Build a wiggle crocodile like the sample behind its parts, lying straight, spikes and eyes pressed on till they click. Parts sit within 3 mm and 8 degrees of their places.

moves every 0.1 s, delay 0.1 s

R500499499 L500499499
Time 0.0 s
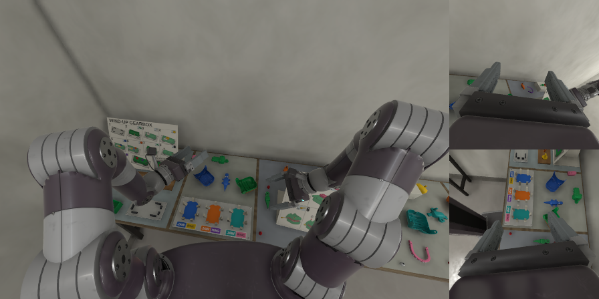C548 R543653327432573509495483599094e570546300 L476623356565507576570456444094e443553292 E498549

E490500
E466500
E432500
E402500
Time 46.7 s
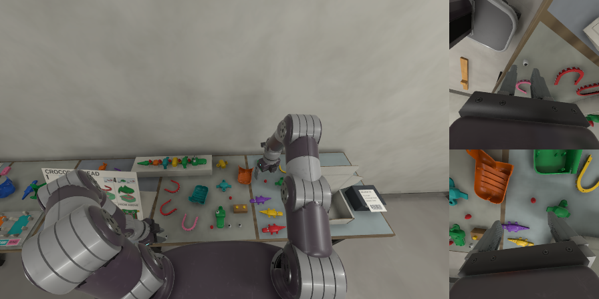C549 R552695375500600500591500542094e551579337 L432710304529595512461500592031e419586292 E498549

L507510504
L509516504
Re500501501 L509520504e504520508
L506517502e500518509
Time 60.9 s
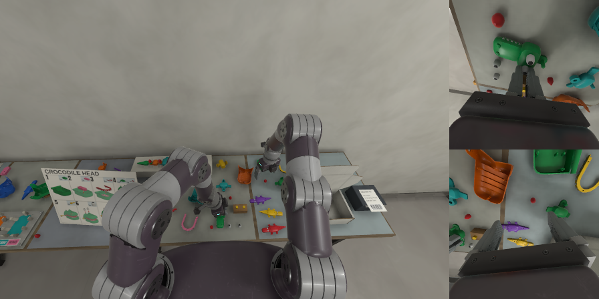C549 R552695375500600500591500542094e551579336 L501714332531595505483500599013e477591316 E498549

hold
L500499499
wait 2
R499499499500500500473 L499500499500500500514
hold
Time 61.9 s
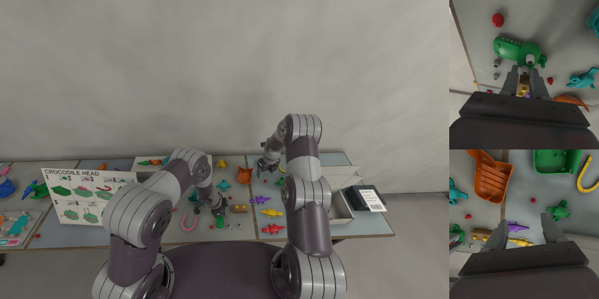C549 R552695375500600500591500542067e551579336 L501714333531595505483501599027e477591316 E498549

R513505501500506500500 L497485498501499500500
R524509503500510500500 L491477498501495500500
R535513504501514500500 L482472495500491500500e485475488
R541516505501517500500e515511501 L473473493500487499500e477475484
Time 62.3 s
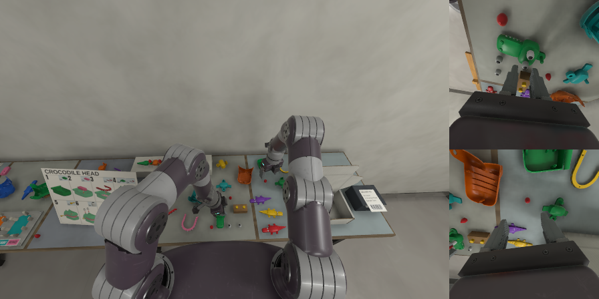C549 R558698376500600499594501534067e555582337 L499708332531595507480500598027e475585314 E498549

R543517505500518499500e527524503 L465475491500483499500e472477482
R542517506500517500500 L461477491500481499500
R539516505501516500500 L459479490500481499500
R530510504501512499500 L458481490500481499500
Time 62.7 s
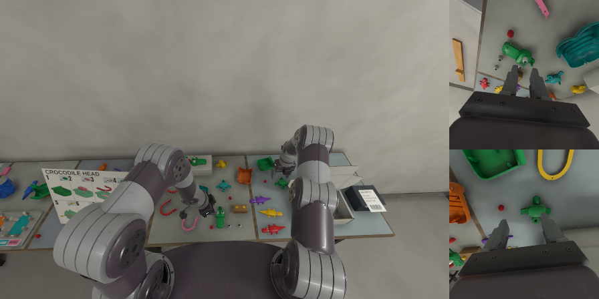C549 R573705379499600499599501512067e566592338 L488699330530594513461500592027e464575305 E498549

R519507501501508499500 L457485490501481499500
R508503500 L456491490501480499500
R502500500500501499500 L454496489500480500500
L453499489500480500500
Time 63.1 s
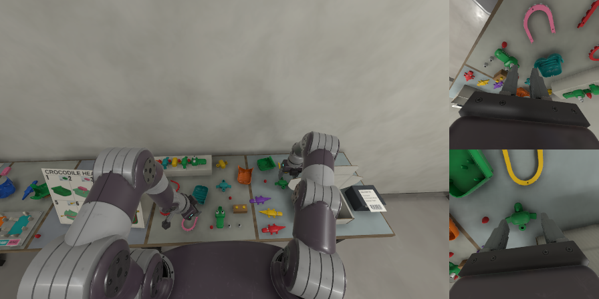C549 R584710380499600500600501497067e572598338 L470691326527594522437500578027e452569297 E498549

L453500489501481500500e472499492
Re500500500 L453500489501481500500e471499494
L452500489501480500500e472500490
L452500489501480500500e474501486
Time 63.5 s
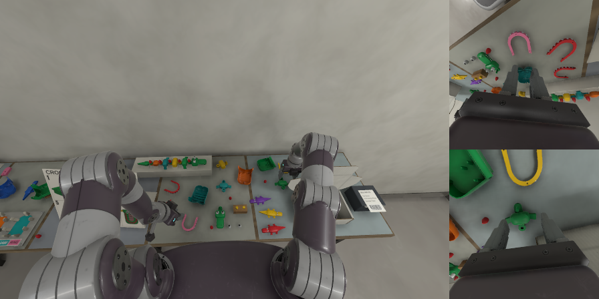C548 R585710381500600500600500496067e572599338 L448691321520593531415500553027e440569293 E498549

L452499488501480501500e475500486
L452500488501480501500
L452500489501480500500
L452502489501480500500
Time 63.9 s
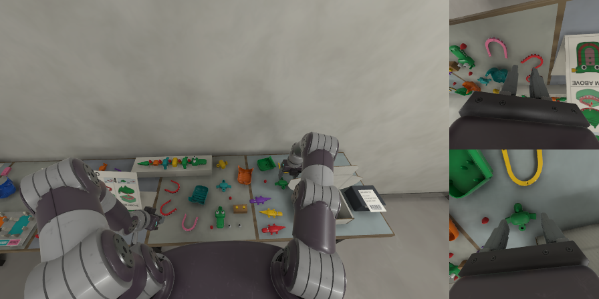C548 R585710381500600500600500496067e572598338 L431691317512592537405500530027e428569287 E498549

L452504488501480501500
L452506487501480501500
L452507488501480501500
L454507488500481501500
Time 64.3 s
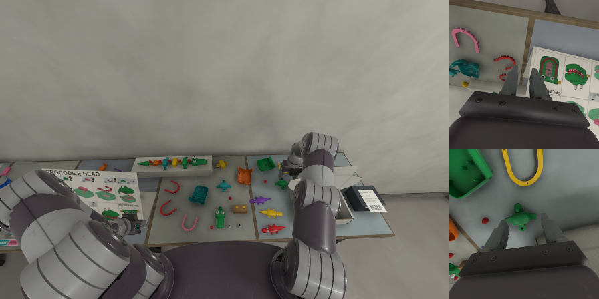C549 R585710381500600500600500496067e572598338 L411692312501591541400501501027e417571281 E498549

L458507489500482501500
R500499499 L468505492501486501500
L479503494501491501500
L489501497
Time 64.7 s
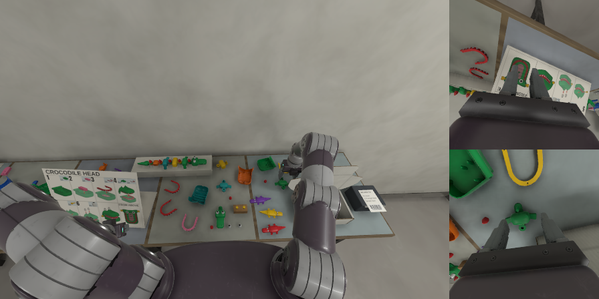C549 R585710381500600500600500496067e572598338 L392696307490591540404501473027e410575278 E498549

hold
L499499499500499501500
hold
hold
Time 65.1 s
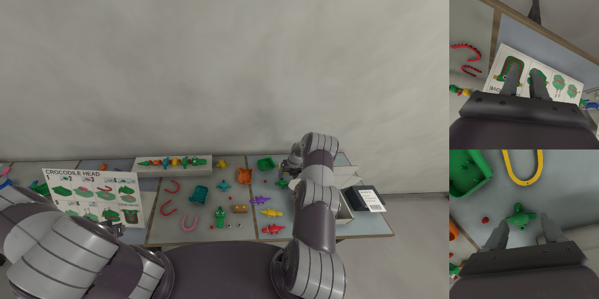C548 R585710381500600500600500496067e572598338 L389696307488591540405500470027e409576277 E498549

hold
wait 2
R497502499
R494505498
R492508497
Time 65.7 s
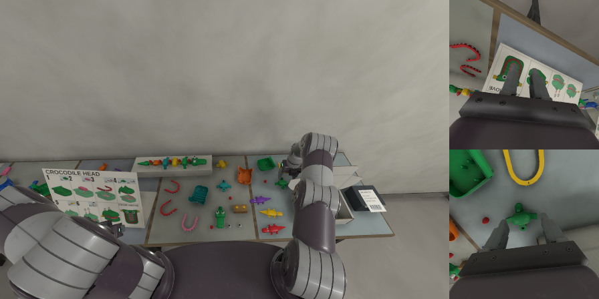C548 R584711381500600500600500496067e572599338 L389696307487591540405500469027e409576277 E498549

R492510497501500500500
R495511497
R498511496
R500513495
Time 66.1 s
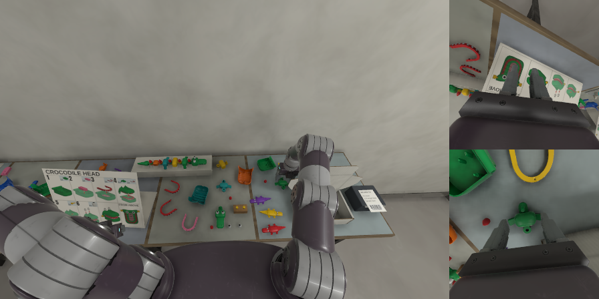C548 R581716380500600500600500496067e571601339 L389696307487591540405500469027e409576277 E498549

R500514495
R500512495
R500509496
R500504498
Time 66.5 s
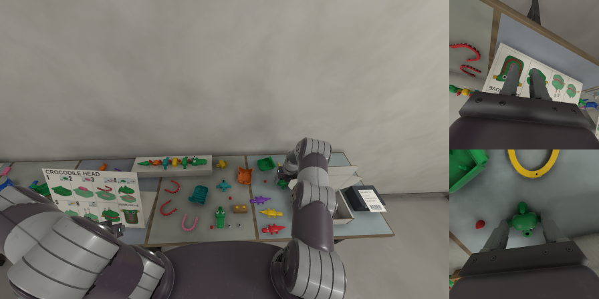C549 R581721378500600500600500496067e571605340 L389696307487591540405500469027e409576277 E498549

hold
hold
hold
hold
R500501499500500500460
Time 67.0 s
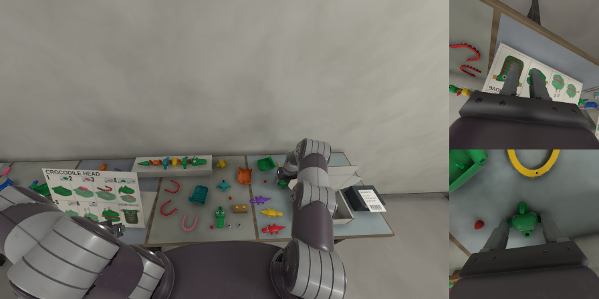C548 R581722378500600500600500496067e571606340 L389696307487591540405500469027e409576277 E498549

R500501499500500500460
R500501499500500500460
R501501499500500500460
R501501499500500500490
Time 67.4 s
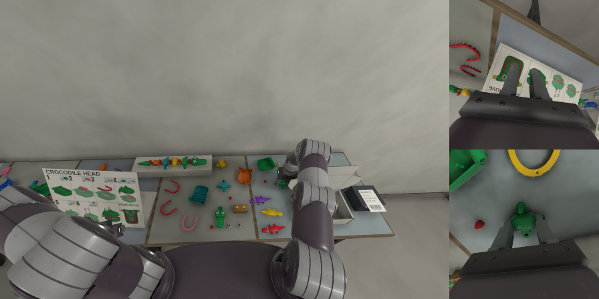C548 R581722378499600500600501496047e571606340 L389696307487591540405500469027e409576277 E498549

R501500499500500499490
R501498499500500499490
R500493499
R500483500
R499473499
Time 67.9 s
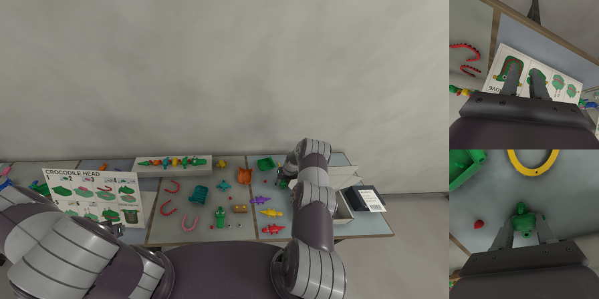C548 R581721377500600500600500496047e571605339 L389696307487591540405500469027e409576277 E498549

R498467499
R497464499
R497469499
R498478498
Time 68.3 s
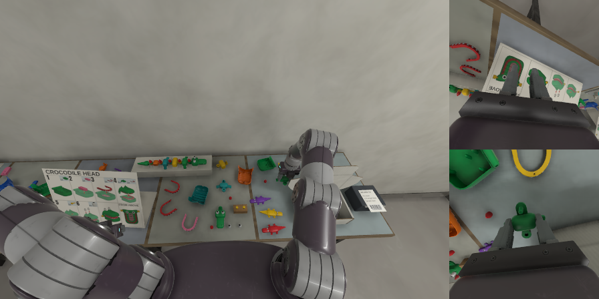C548 R581710378500600501600500496047e570593338 L389696307487591540405500469027e409576277 E498549

R499487499
R500494499
hold
hold
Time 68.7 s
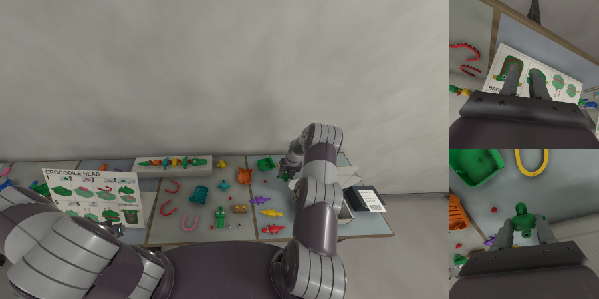C548 R580702377500600500600500496047e569588337 L389696307487591540405500469027e409576277 E498549

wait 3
R501500500
hold
R501499499
hold
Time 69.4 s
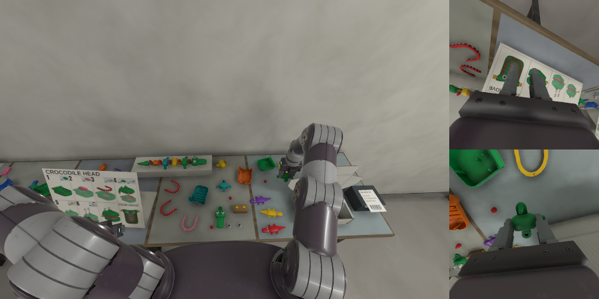C549 R580702377500600500600500496047e569588337 L389696307487591540405500469027e409576277 E498549

hold
B500502500
B499509500
B499519500
B499530500
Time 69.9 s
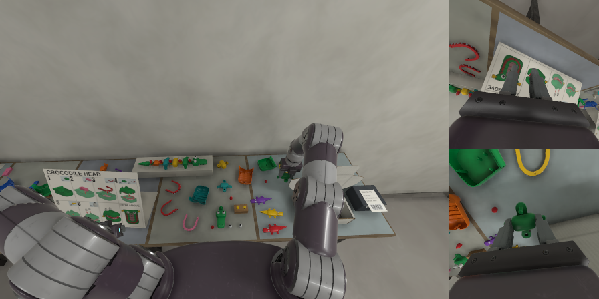C549 R579702377500600500600500496047e569588337 L388696307486591540405499469027e408576277 E498549

B498539500
B497547500
B497554500
B497559500
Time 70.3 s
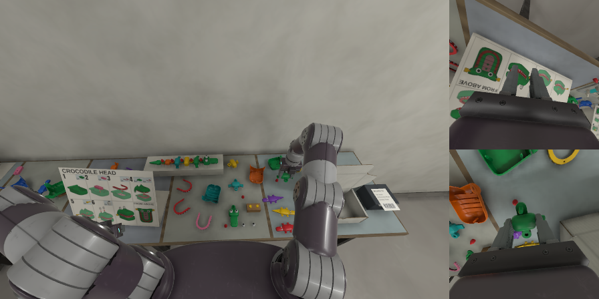C549 R580702377500600500600500496047e572588337 L388696307487591540405500469027e411576277 E498549

B497563499
B497567499
B497569500
B496568500
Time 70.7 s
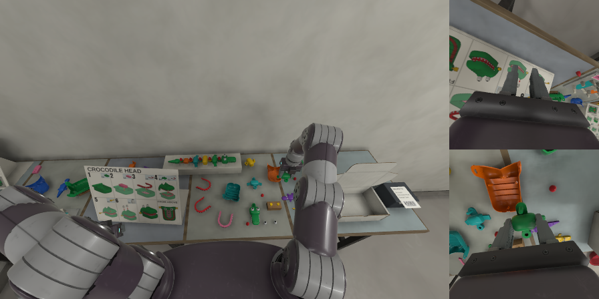C549 R580702377500600500600500496047e573588337 L389696307487591540405500469027e412576278 E498549

B496566500
B497563500
B497558500
B497551500
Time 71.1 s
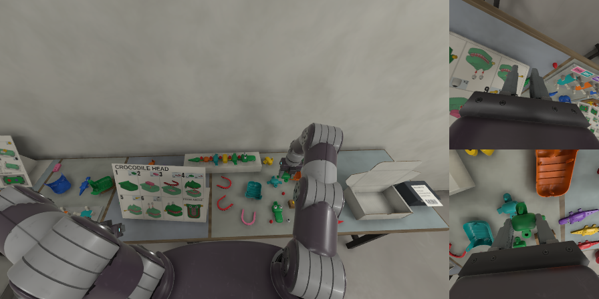C548 R580702378500600500600500496047e570588337 L389697307487591540405500469027e410576278 E498549

B498544500
B499536500
B499526500
B499516500
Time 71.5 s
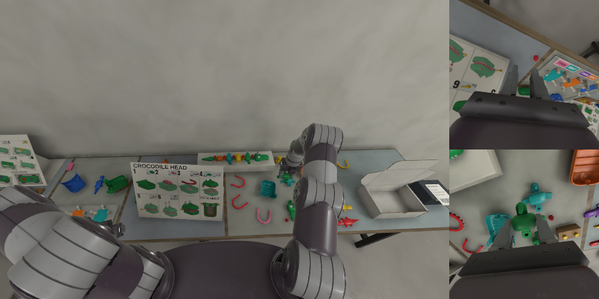C548 R581702378501600500600499496047e572588337 L390697307487591540405500469027e412576278 E498549

L503498499
hold
hold
hold
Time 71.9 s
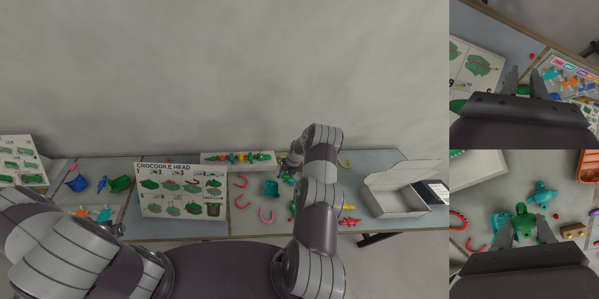C548 R581702378500600500600500496047e570588337 L390696307487591540405500469027e410576277 E498549

hold
hold
hold
hold
